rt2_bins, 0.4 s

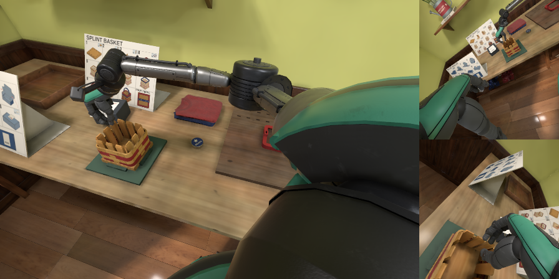R 622 -126 177, -2 -1 -100, 91 42 -2, 15, tips 15 32 124, 24 62 125, 7 62 125, -10 40 66, -21 39 59. L 362 458 487, 0 1 -100, -66 75 1, 96, tips 15 12 123, 21 -106 124, 4 -106 125, -13 -107 122, -28 -104 102. Base. Head -44 45. Camera 85 -55 568, 47 -49 -73, -69 -72 4

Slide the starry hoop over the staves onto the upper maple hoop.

0 82 67 122 128 127 93 240 128 132 127 128 127 128 128 126 127 128 128 128 128 128 128 128 128 128 128 128 128 0 128 128 128 128 128 128 128 128 128 128 128 128 128 128 128 128 128 128 128 128
